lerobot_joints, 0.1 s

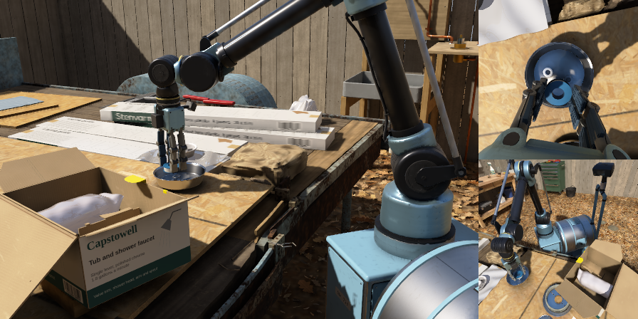R joints -62 21 121 -1 89 -47, 569 576 128, 0 0 -100, -94 -33 0, 52. Camera -749 749 594, 91 -25 -33, -28 -96 -2
{"j1.pos": -61.7, "j2.pos": 20.6, "j3.pos": 121.1, "j4.pos": -0.7, "j5.pos": 89.5, "j6.pos": -47.4, "grip.pos": 43}

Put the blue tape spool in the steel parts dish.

{"j1.pos": -61.5, "j2.pos": 21.1, "j3.pos": 122.0, "j4.pos": -0.7, "j5.pos": 89.5, "j6.pos": -47.6, "grip.pos": 35}
